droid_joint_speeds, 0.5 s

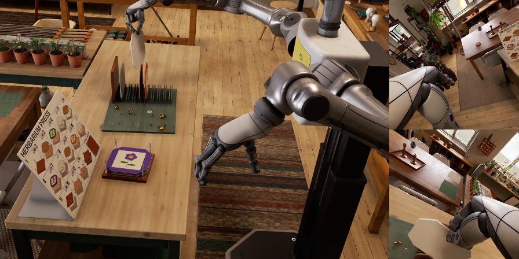R joints 57 75 -45 91 67 -70 42, 722 -505 369, -3 2 -100, 98 -21 -4, 0, tips 17 43 135, 26 58 136, 6 58 135, -11 47 60. L joints 127 130 -102 99 -87 80 -172, 403 614 514, 0 0 -100, -97 -26 0, 104, tips 9 10 133, 25 -112 135, 6 -113 135, -11 -113 131. Torso joints 833. Base. Camera 507 1358 1107, -3 -83 -55, -100 0 6

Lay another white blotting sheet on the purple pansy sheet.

[0.23, -0.45, -0.11, -0.02, 0.13, -0.83, 1.12, 1.00, -0.002, -0.001, 0.002, 0.000, 0.000, 0.000, 0.000, 0.000, 0.000, 0.000, 0.000, 0.000, 0.00, 0.00, 0.00, 0.00, 0.00, 0.00, 0.00, 0.00, 0.000, 0.000, 0.000, 0.000, 0.000, 0.000, 0.000, 0.000, 0.000, 0.000, 0.000, 0.000, 0.000, 0.000, 0.000, 0.000]
